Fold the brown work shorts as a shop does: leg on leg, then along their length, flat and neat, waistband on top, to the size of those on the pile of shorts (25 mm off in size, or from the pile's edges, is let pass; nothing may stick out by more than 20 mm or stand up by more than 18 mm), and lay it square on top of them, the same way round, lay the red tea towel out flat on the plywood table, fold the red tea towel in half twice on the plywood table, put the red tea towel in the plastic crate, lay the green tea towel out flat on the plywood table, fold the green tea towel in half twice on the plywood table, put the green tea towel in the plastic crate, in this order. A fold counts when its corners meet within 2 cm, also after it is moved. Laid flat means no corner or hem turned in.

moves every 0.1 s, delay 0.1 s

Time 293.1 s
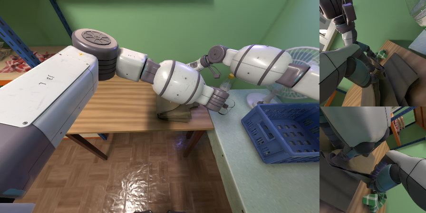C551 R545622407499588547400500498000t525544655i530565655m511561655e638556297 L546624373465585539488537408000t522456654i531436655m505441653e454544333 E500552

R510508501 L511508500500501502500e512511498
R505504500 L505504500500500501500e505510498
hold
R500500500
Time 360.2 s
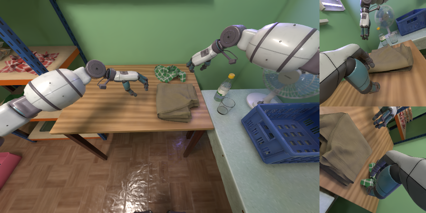C551 R560604407515587548401515502034t521530653i530585654m506586654e643543294 L471620373536593503414534461052t521477653i530406655m506404655e358582276 E500552

L503507505502507494500t500498500m500505500
L502507505502507495500t500501500i500501500m500501500
L502507504503507495500t501492499i500506499m500503499
L503507504503507495500t500499500i500501500m500501500
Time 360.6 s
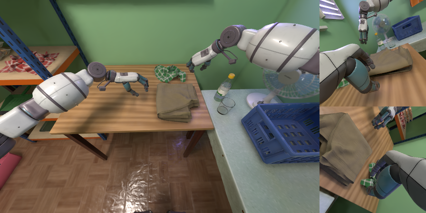C551 R560604407515587548401516502034t521530653i530585654m506586654e643543294 L473623375544590503414542471045t521476653i529410655m506410655e362588277 E500552

L503507504503507494500t500496500i500503500m500502500
L504508504502506494500t499501500i500498500m499500500
L504509504503505493500
L507510503503504493500t500501500e513514502
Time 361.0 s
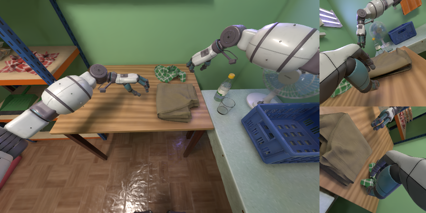C551 R560604407515587548401516502034t521530653i530585654m506586654e643543294 L474625377551586502416551481040t521472653i529413654m506411654e366594278 E500552

L507509503503504493500e513514502
L509510503503505493500e515515503
L510512503503505492500
L511512503503505492500
